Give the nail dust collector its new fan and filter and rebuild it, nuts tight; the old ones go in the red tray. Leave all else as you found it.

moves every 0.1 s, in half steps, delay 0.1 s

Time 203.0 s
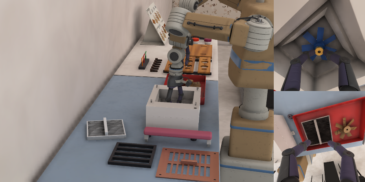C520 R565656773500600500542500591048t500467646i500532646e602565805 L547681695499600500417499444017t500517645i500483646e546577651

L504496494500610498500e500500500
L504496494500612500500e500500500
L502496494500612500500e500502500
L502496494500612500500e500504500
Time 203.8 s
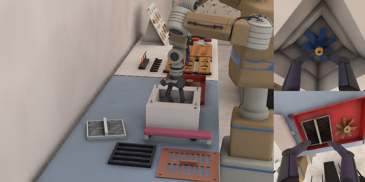C520 R565656773500600500542500591048t500467646i500532646e602565805 L547681695500600500452500588017t500517645i500483646e546577651

L498496496500612500500e502502502
L498496496500612502500e504500504
L498496496500612502500e500502502
L498496498500610502500e500500502
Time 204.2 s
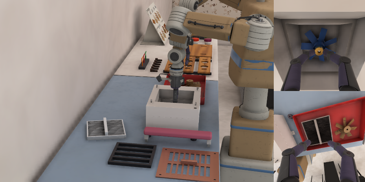C520 R565656773500600500542500591048t500467646i500532646e602564805 L547681695500600500533500594017t500517645i500483646e546578651

L498496498502612500500e500496500
L498494498502614500500e500500498
L498496500500606500500t500476488i500536480
L498496500500588502500t500492497i500514495
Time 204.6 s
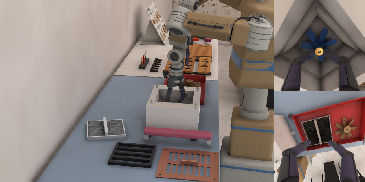C520 R565656773500600500542500591048t500467646i500532646e602565805 L547681694500600499592500539017t500517645i500483646e546577651

L500494500502560500500t500501500i500499500
L500496500502512500500t500503500i500497500
L500496500500466500500t500503500i500497500
L502496498500426500500
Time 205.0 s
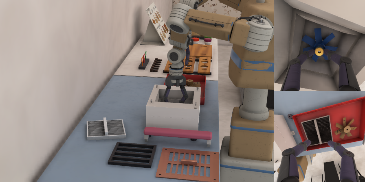C520 R565656773500600500542500591048t500467646i500532646e602565805 L547681695500600500596500527024t500521645i500480646e547576652

L502498498500400500500
L502498496500392500500t500501500i500498500
L502498496500388502500t500501500
L502498498500388502500t500502500i500498500
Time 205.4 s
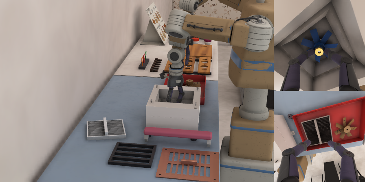C520 R565656773500600500542500591048t500467646i500532646e602565805 L547681695500600500548500588027t500522645i500478646e545581649

L502498498500390500500t500502501
L502498496500388500500
L500498496500388500500
L500498498500390500500e500514496
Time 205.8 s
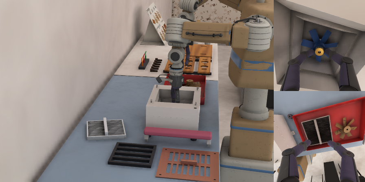C520 R565656773500600500542500591048t500467646i500532646e602565805 L547681695500600500467500594030t500524646i500477646e543587647

L502498498500390500500e502498502
L504496498500390502500e504496506
L502496498500390502500e502502500
L502498498500388500500e502500504
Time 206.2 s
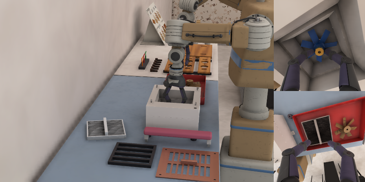C520 R565656773500600500542500591048t500467646i500532646e602564805 L547680695499600500408500539030t500524646i500477646e544587647

L502500496500388498500e500504498
L502496498500390500500e502498502
L502498498500390500500e502500502
L502496498500390500500e500504498
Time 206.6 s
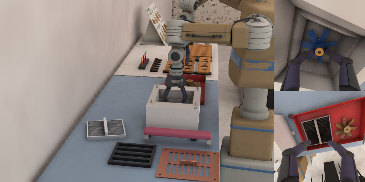C520 R565656773500600500542500591048t500467646i500532646e602564805 L547681695500600500409500458030t500524646i500477646e544587647

L500498496500390500500e500502500
L500498496500390500500e502498504
L502496498500390500500e502498502
L504498498500390500500e502498504
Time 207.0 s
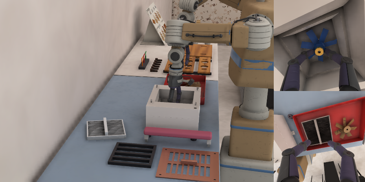C520 R565656773500600500542500591048t500467646i500532646e602564805 L547681695500600500471500404030t500524646i500477646e544587647

L502498498500390500500e500504498
L500496498500390500500e500502498
L502498496500388500500t500495500i500504500e500508498
L502496496500388502500
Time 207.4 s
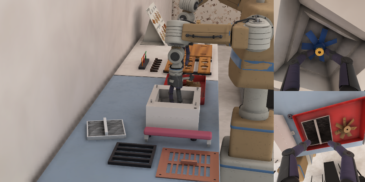C520 R565655773500600500542500591048t500467646i500532646e602565805 L547681695500600500551500414029t500523646i500477646e544588647

L502498496500396502500t500495500i500504500
L500498498500434500500t500496500i500504500
L500498498500476500500t500499500i500502500
Lt500483493i500523490
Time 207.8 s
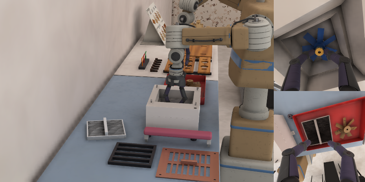C520 R565656773500600500542500591048t500467646i500532646e602565805 L547681695500600500586500449022t500519647i500481647e544591646

Lt500469483i500541475
L502498498502508500500t500466479i500545469
L502496498502546500500t500469482i500541473e500484506
L502496498500588500500t500470483i500541474
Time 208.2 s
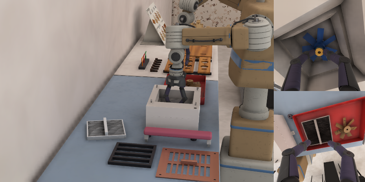C520 R565656773500600500542500591048t500467646i500532646e602564805 L547681695500600500578500437017t500517645i500483645e543590646

L500496498500606500500t500470484
L502496498500610500500
L502496498500610500500e505470512
L502496498500612500500
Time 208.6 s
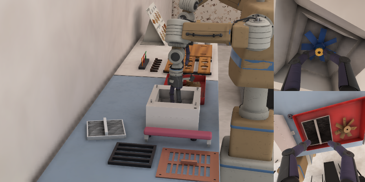C520 R565656773500600500542500591048t500467646i500532646e602564805 L547681695500600500507500400017t500517645i500483645e544584648

L502496498500612500500
L502496498500610500500
L502496498500612500500
L502496498500610500500
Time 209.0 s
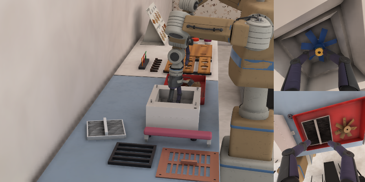C520 R565656773500600500542500591048t500467646i500532646e602564805 L547681695500600500431500428017t500517645i500483645e545579650

L502496498500610500500e506488508
L502496498500612500500t500471484i500540475e502496504
L502496498500612500500e498506500
L502496498500614500500e500508500
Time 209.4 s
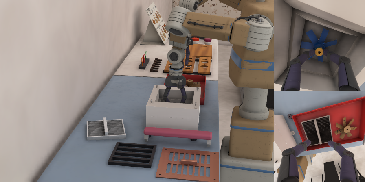C520 R565655773500600500542500591048t500467646i500532646e602564805 L547681695500600500400500504017t500517645i500483645e546578651

L502496498500610500500
L502496496500610500500e502494504
L502496496502612500500i500541474e500502498
L502496496502610500500e500502498
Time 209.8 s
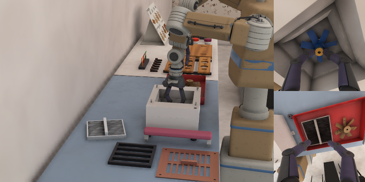C520 R565656773500600500542500591048t500467646i500532646e602564805 L547681695500600500436500577017t500517645i500483645e546577651

L502496496500610502500e500500502
L502496496500612502500e498506500
L502496496500612500500
L502496496500612500500e502500502
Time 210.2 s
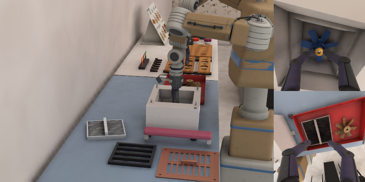C520 R565656773500600500542500591048t500467646i500532646e602564805 L547681695500600500513500599017t500517645i500483645e546577651

L502496496500612500500e496506498
L500496496500612500500e496506498
L500496498500612500500
L500496498500608500500t500477489i500533482e502498504
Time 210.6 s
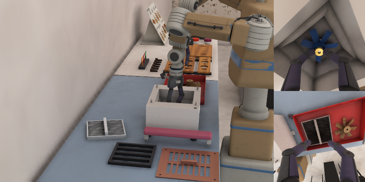C520 R565655773500600500542500591048t500467646i500532646e602564805 L547681695500600500583500556017t500517645i500483645e546577651

L500496498502588500500t500492497i500512496
L500496498502560500500t500501500i500499500
L502496498500508500500t500503500i500497500
L502496498500460500500t500503500i500496500
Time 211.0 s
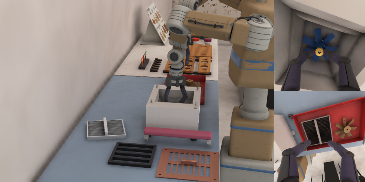C520 R565656773500600500542500591048t500467646i500532646e602565805 L547681695500600500598500518022t500519646i500481646e546576651

L502498498500422500500
L500498496500400500500
L502498496500392500500t500501500
L502498496500390500500t500502500i500499500
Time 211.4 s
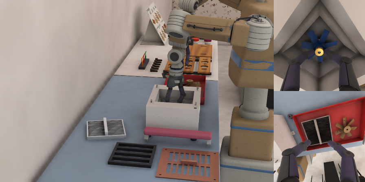C520 R565656773500600500542500591048t500467646i500532646e602565805 L547681695500600500564500577026t500521646i500478646e545581649

L502498498500388500500
L502498498500388500500t500502500i500498500
L502498496500390500500
L502496496500390500500i500499501e500510500
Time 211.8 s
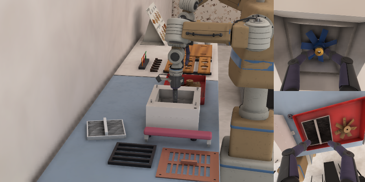C520 R565656773500600500542500591048t500467646i500532646e602565805 L547681695500600500485500599030t500523646i500477646e543587647

L502496498500390502500e502502502
L502498498500390502500e502504504
L502498498500388500500e502502504
L502496498500390500500e502496502
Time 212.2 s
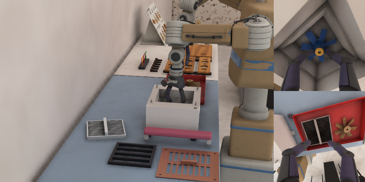C520 R565655773500600500542500591048t500467646i500532646e602565805 L547681695500600500417500556031t500524646i500476647e544588647

L502498496500388500500e502498504
L502498496500388500500e502498502
L500498498500388500500e502502498
L502498498500388500500e502504502
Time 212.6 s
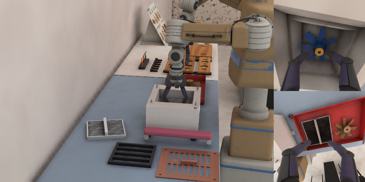C520 R565656773500600500542500591048t500467646i500532646e602565805 L547681695500600500403500476031t500524646i500477647e544587647

L502496498500388500500e502500504
L502498498502388500500e500500502
L502498496502390500500e498500498
L502498496500390500500e500506498
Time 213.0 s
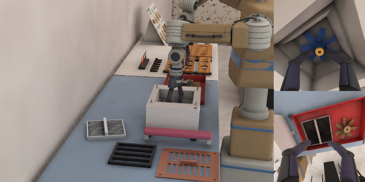C520 R565656773500600500542500591048t500467646i500532646e602565805 L547681695500600500454500411031t500524646i500477647e544587647

L500496498500390500500e502502502
L502496498500390500500e502496502
L502498498500392500500e502500500
L502498496500388500500t500496501i500506500e502500504
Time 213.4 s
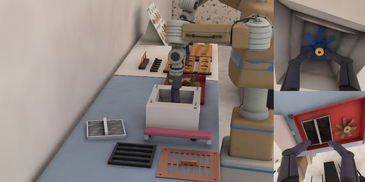C520 R565656773500600500542500591048t500467646i500532646e602565805 L547681695500600500534500406031t500524646i500477647e544588647

L500496496500388500500
L502498498502398500500t500496500i500506500
L502498498502436500500i500502499
L502498496500476500500t500490496i500514494
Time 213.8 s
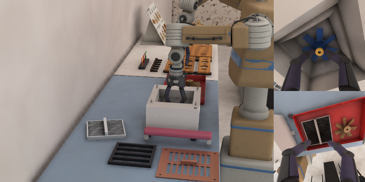C520 R565656773500600500542500591048t500467646i500532646e602564805 L547681695500600500586500449023t500520646i500481647e543590646

Lt500480491i500530485
Lt500470484i500541474
L502496498500508500500t500465479i500548465
L502496498500546500500t500465478i500549463
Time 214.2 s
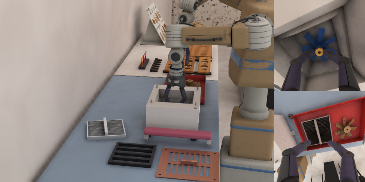C520 R565656773500600500542500591048t500467646i500532646e602564805 L547681695500600500586500449017t500517645i500483646e544591646

L502496498500586500500t500465478e502476506
L502496498500604500500t500465479i500549464
L502494498500606500500
L502496498500608500500e505474512
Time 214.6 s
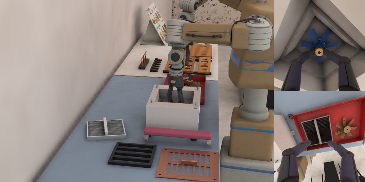C520 R565655773500600500542500591048t500467646i500532646e602565805 L547681695500600500532500405017t500517645i500483646e544586648

L502496498500610500500
L502496498500610500500
L502496498500606500500e507472514
L502496498500608500500
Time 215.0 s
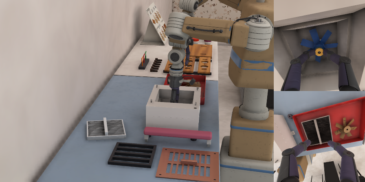C520 R565656773500600500542500591048t500467646i500532646e602565805 L547681695500600500453500412017t500517645i500483646e545580650

L502496498500610500500e504484508
L502494498500610500500e500496502
L502496498500606500500e498504500
L502496498500606500500e500500502
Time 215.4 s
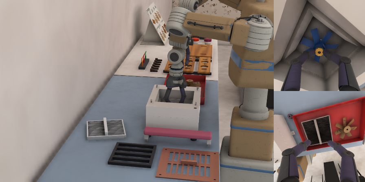C520 R565656773500600500542500591048t500467646i500532646e602564805 L547681695500600500403500474017t500517645i500483646e546578651

L502494498500608500500e500504500
L502496498500610500500
L502496498500608500500e502498504
L502496498500610502500e500502502
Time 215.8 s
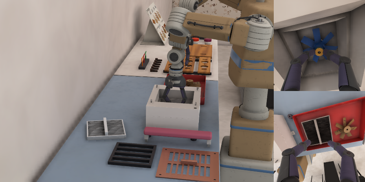C520 R565656773500600500542500591048t500467646i500532646e602564805 L547681695500600500415500552017t500517645i500483646e546578651

L502496498500610500500e498500502
L502494498500610500500e500498502
L502496498502600500500e498502498
L502496496502564500500
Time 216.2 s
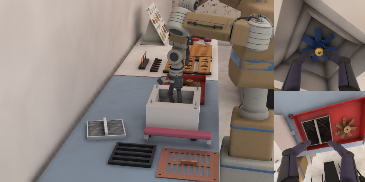C520 R565656773500600500542500591048t500467646i500532646e602564805 L547681695500600500477500597017t500517645i500483646e546578651

L500496496500526500500
L494496496500506502500t500467480i500548465
hold
Lt500468481i500547466
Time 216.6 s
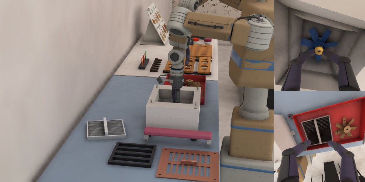C520 R565656773500600500542500591048t500467646i500532646e602564805 L548681695501600500489500599016t500516645i500483646e546578651

Lt500475487i500538478
Lt500491497i500515495
Lt500501500i500499500
Lt500503500i500497500
Lt500505500i500496500
hold
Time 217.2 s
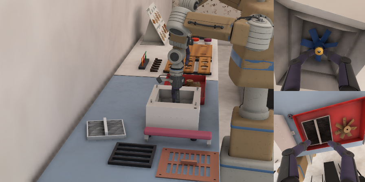C520 R565656773500600500542500591048t500467646i500532646e602565805 L547681695500600500489500599023t500519645i500480646e546578651

hold
Li500498500
Lt500502501i500498500
Li500498500
Lt500502501
hold
Lt500501500
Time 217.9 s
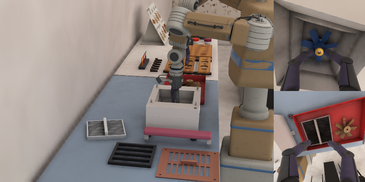C520 R565656773500600500542500591048t500467646i500532646e602564805 L547681695500600500489500599032t500524646i500476647e546577651

L502496498
L502490498
L502484498
L502470496
L502458498
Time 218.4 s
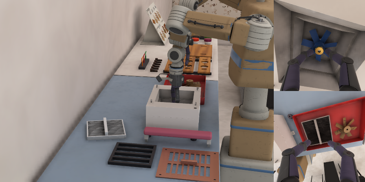C520 R565656773500600500542500591048t500467646i500532646e602564805 L547678695500600500489500599032t500525646i500476647e546575650

L502452498
L500444494t500495500i500505500
L493432482500502500500
L484428465500504500500t500499500i500502500
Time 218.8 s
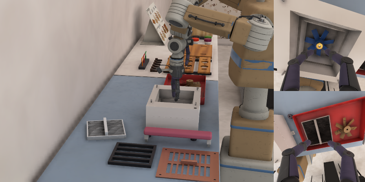C520 R565656773500600500542500591048t500467646i500532646e602564805 L546666693500600500489500599026t500521646i500479647e545566646

L469444440500506500500t500490497i500515495
L458468420498508498500t500498499i500503499
L450484409498510498500t500491497i500513496
L450492407500510500500t500504501i500494502
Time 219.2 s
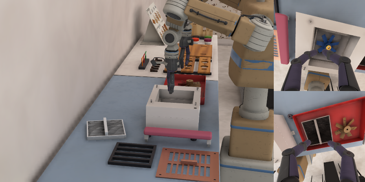C520 R565656773500600500542500591048t500467646i500532646e602564805 L538657678500600500495500600013t500516644i500487644e541559631

L451496405500510500500t500503502
L450498407500510500500t500505502
L450502409498510500500
L452510408498510500500e495516430
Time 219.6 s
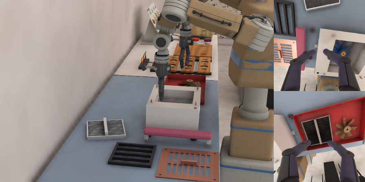C520 R565656773500600500542500591048t500467646i500532646e602565805 L526658658500600500503500600021t500519646i500482646e539558613

L454520414500508502500e493534432
L452530414500510502500e495542434
L454534414500510500500e499540444
L454536414500510500500e500544452
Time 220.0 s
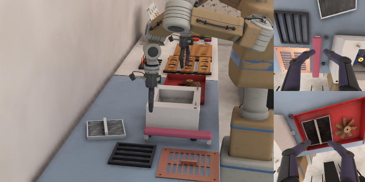C520 R565656773500600500542500591048t500467646i500532646e602565805 L516664639501600501510499600022t500520646i500481646e539566598

L456536416498510502500e502540460
L456538416498510502500e504540462
L458542420500508502500e503544472
L461550428e501542486
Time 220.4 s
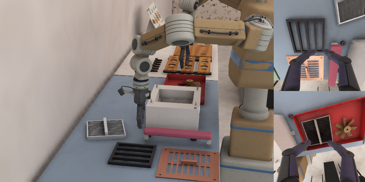C520 R565655773500600500542500591048t500467646i500532646e602565805 L506673621500600500517500599022t500520646i500481646e540575589

L473560445500502502500e496546498
L482564465e494558506
L491550484
L500530496
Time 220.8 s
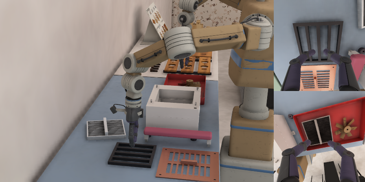C520 R565656773500600500542500591048t500467646i500532646e602565805 L501687612501600500517500598022t500520646i500481646e540585588

L502510502
L504502502
hold
hold
hold
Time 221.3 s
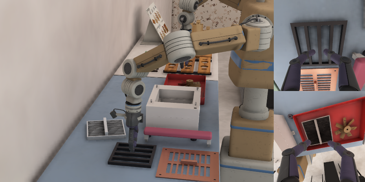C520 R565655773500600500542500591048t500467646i500532646e602565805 L501688612500600500517500598022t500520646i500481646e540586589

hold
hold
L502496502
hold
hold
L504496500
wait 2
L502502500
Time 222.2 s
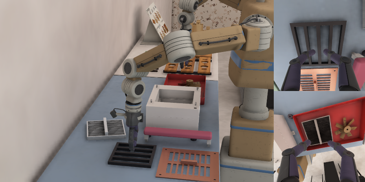C520 R565655773500600500542500591048t500467646i500532646e602565805 L501688613500600500517500598022t500520646i500481646e540586589

L500510500
L502518500
L502524500
L502520500
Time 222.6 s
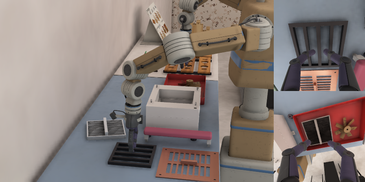C520 R565655773500600500542500591048t500467646i500532646e602565805 L501692613500600500517500598022t500520646i500481646e539589590

L502512500
L502506500
L504502500t500495500i500504500
L504500500
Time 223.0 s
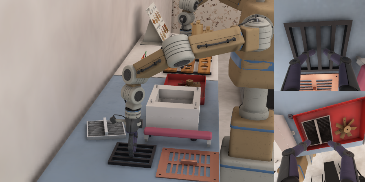C520 R565655773500600500542500591048t500467646i500532646e602565805 L500695613500600500517500598022t500519646i500481646e539590591

hold
Lt500495500i500504500
Lt500495500i500504500
Li500504500
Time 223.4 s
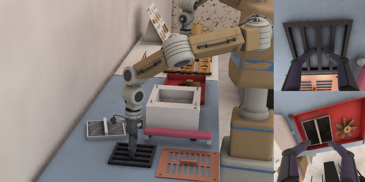C520 R565655773500600500542500591048t500467646i500532646e602565805 L501695613500600500517500598011t500513646i500485646e539590591

Lt500499500i500501500
L502498498t500494497i500509496
Lt500488494i500518491
Lt500484492i500523488
